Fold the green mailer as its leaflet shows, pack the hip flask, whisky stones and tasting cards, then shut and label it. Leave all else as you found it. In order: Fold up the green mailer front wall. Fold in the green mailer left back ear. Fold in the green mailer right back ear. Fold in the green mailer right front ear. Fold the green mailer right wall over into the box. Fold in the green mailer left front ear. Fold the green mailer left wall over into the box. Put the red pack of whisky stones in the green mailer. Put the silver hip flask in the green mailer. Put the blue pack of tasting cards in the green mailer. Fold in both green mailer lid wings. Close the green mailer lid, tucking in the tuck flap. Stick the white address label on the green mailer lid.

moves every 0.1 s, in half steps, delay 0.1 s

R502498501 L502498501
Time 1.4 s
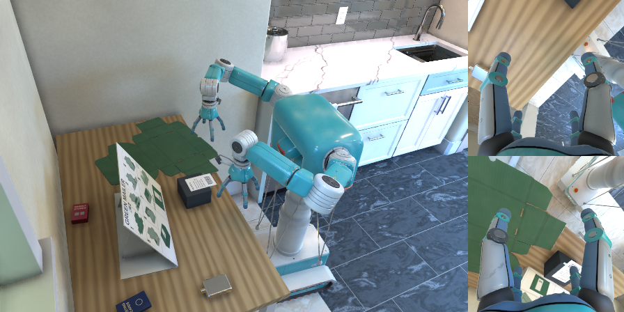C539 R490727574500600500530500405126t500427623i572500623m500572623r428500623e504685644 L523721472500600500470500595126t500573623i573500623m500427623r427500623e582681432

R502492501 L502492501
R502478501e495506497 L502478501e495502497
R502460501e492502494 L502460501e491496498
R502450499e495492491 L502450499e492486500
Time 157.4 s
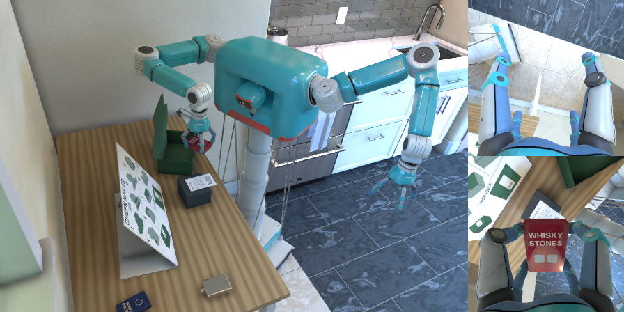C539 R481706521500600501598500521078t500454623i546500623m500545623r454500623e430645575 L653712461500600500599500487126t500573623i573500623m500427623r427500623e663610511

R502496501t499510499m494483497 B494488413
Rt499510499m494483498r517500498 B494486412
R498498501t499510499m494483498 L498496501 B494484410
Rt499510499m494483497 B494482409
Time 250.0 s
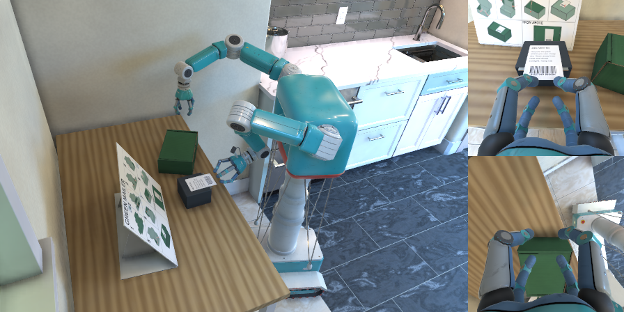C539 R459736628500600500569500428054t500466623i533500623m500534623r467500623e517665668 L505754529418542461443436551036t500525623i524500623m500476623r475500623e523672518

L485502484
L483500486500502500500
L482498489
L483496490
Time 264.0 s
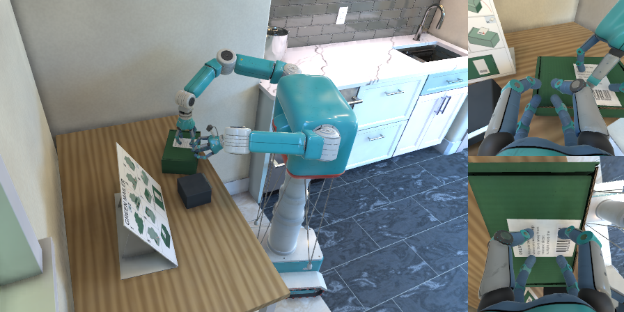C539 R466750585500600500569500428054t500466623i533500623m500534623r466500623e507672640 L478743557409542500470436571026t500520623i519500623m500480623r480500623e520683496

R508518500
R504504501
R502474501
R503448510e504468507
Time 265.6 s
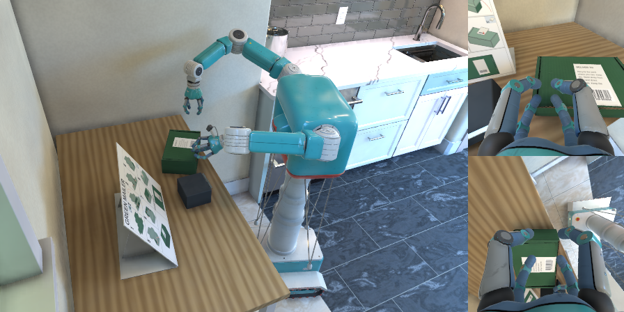C539 R471731623500600500569500428054t500466623i533500623m500534623r466500623e521659672 L478743557409542500470436571026t500520623i519500623m500480623r480500623e520683496

R496504487 L498498501500500494500
R485518448501500502500 L490498501499500482500
R473530414e456518421 L482498501499500469500
R470534403e455526409 L478500502500500465500
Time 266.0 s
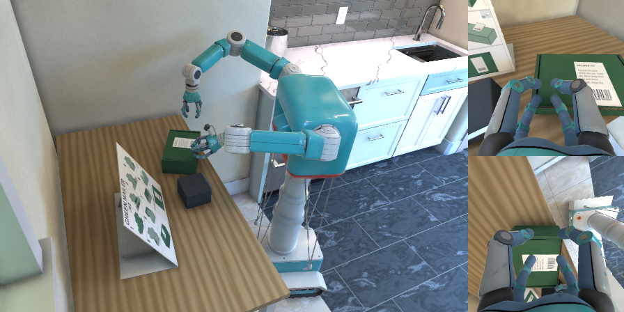C539 R468734616500600500569500428054t500466623i533500623m500534623r466500623e518660668 L476743557413550499464439571026t500520623i519500623m500480623r480500623e520681495

R470534405500498500500e463530409 L478500502500502465500
R473534406 L480498504500502465500
R472536410 L480498504500500465500
R475538422 L478500502500500465500
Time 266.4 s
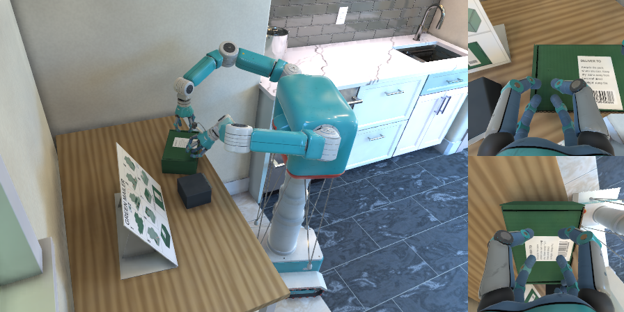C539 R461742595500600500570500429054t500466623i533500623m500534623r466500623e510667648 L472744558430571500450451571026t500520623i519500623m500480623r480500623e520678492

R484538444501500502500 L480502504501502466500
R494534473 L485506504502502472500
R500530494 L490512503500500479500
R501522502 L497518503499500490500
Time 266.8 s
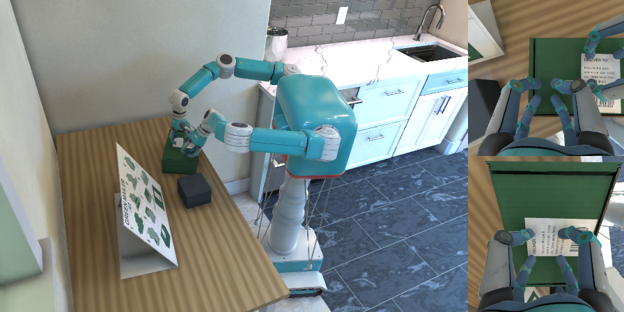C539 R458750585500600501570501429054t500466623i533500623m500534623r466500623e507675635 L468746558448585501441463571026t500520623i519500623m500480623r480500623e520678493

R501514502 L501518502
L501518498
L499516498
L500512500
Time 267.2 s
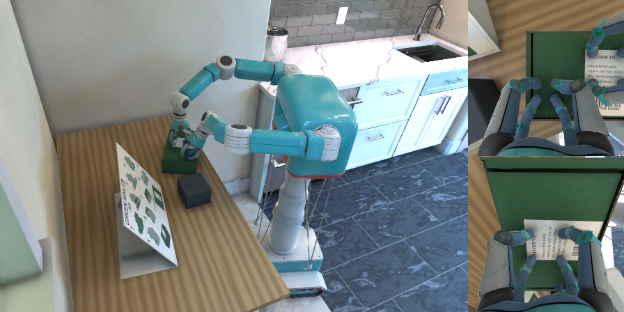C539 R458752585499600500570501429054t500466623i533500623m500534623r467500623e507677635 L467749559450586501440464572025t500520623i519500623m500481623r481500623e520681495

R501508502r498500501
R497508503 Lr497500501
R493508504 Lm500497502
R489508505 Lm500496502r496500502
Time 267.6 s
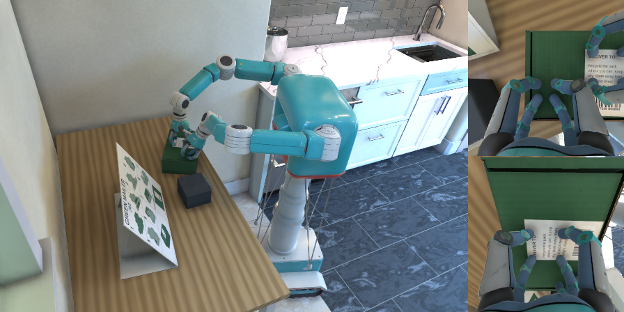C539 R457752585499600500570501429053t500467623i534500623m500534623r468500623e507677634 L467750559450586501440464572023t500520623i519500623m500483622r483500622e520681495

R489508505t500499501r497500501 Lr495500502
R489508505t500498501r496500501 Lm500495503
R489508505 Lm500494503r494500503
R489508505r495500502
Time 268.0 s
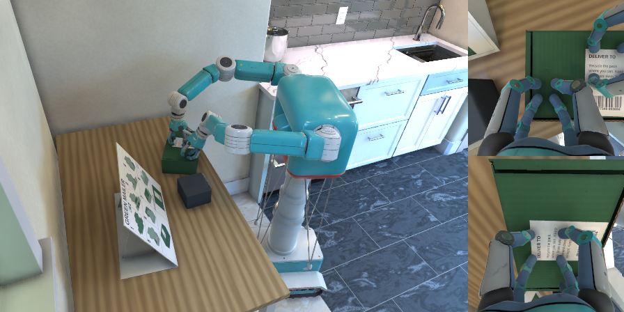C539 R455752586499600501570501429052t500469623i534500623m500534623r469500622e507679633 L467750559450586501440464572023t500520623i519500623m500483622r483500622e520681495

R489508505t500496502r494500502 Lm500493503r493500503
R493508504t500496501 Lm500492503
Rr493500502 Lr492500503
Rt500495501 Lm500491503r491500504
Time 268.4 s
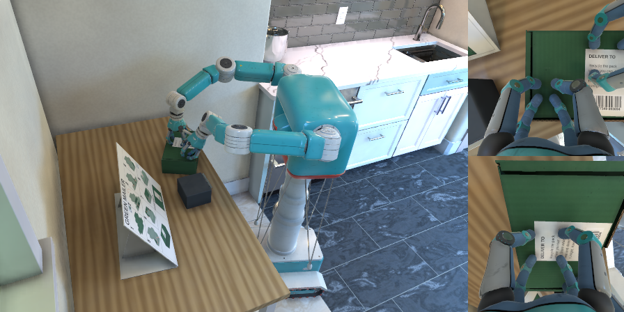C539 R454752586499600501570501429052t500469623i534500623m500534623r468500623e507679632 L467750559449586501440464572023t500520623i519500623m500483622r483500622e520681495

Rt500494501r493500502
R499504502 Lm500490504r490500504
R499492502t500494501r492500502e499492496
R504482501e501484504 Lm500489504r489500504
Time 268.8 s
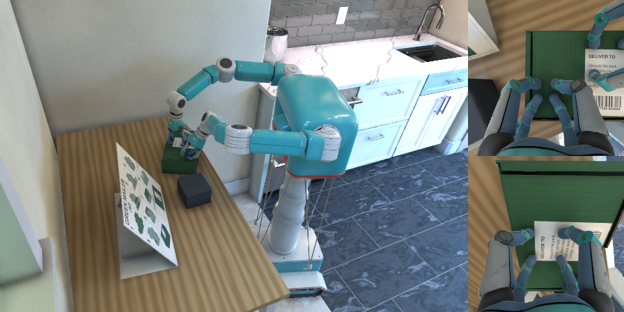C539 R454751586499600501570501429055t500465623i534500623m500534623r467500623e507679632 L467750559450586501440464572023t500520623i519500623m500483622r483500622e520681495

R521478500t500501500r496500500e503474518 Lr488500504
R539482499501502502500t500503499r503500499e503470530 Lm500488504
R554492499501502504500r505500499e504468534 Lr488500504
R558498498t500502500e508466533 Lm500487504r487500504
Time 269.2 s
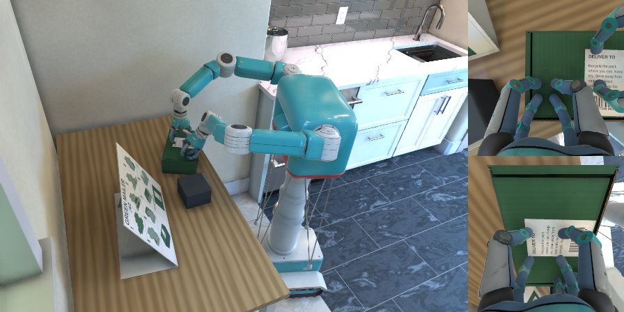C539 R461748586498600501570502428056t500465623i534500623m500534623r464500624e507672637 L467750559450586501440464572024t500520623i519500623m500482622r482500622e520681495

R556504498499500502500t500501500e505474526 Lr487500504
R541508498e503488516 Lm500487504r486500504
R521516500e500504508
R504520499 Lm500486504r486500504
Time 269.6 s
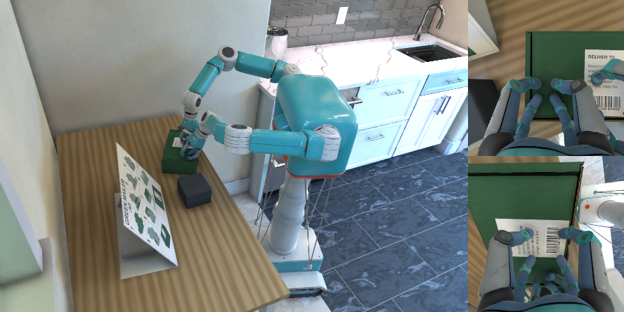C539 R470750585496600500569503428055t500466623i534500623m500534623r466500624e508669641 L467749559450586501440464572024t500520623i519500623m500482623r482500623e520681495

R500524500 L501510498r486500504
R498518499 Lm500486504r485500504
R496518501 Lm500486504
R492518500502500499500 Lr486500504
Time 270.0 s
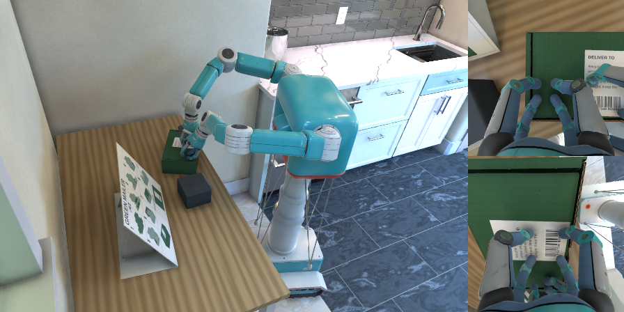C539 R470752585496600500570503428054t500466623i535500623m500534623r467500623e508671641 L467749559449586501440464571026t500520623i519500623m500480623r481500623e520681495

R488516501r499500500
R484516503
R485516504i497500500
R485516504r497500501 Lr486500504
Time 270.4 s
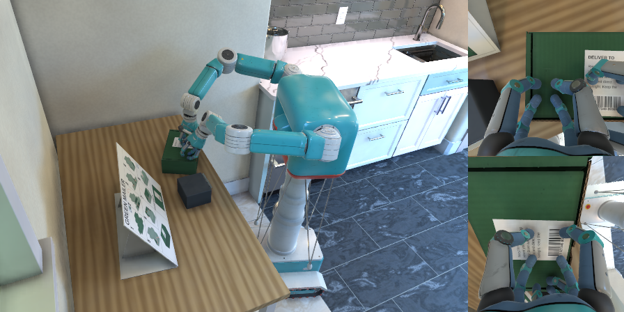C539 R468752585497600501570503428054t500467623i536500623m500535623r468500623e508672640 L467749559449586501440464571026t500520623i519500623m500480623r480500623e520681495

R485516504i496500501
R487516504m500498501r496500501
R488516503i496500501
Rr496500501
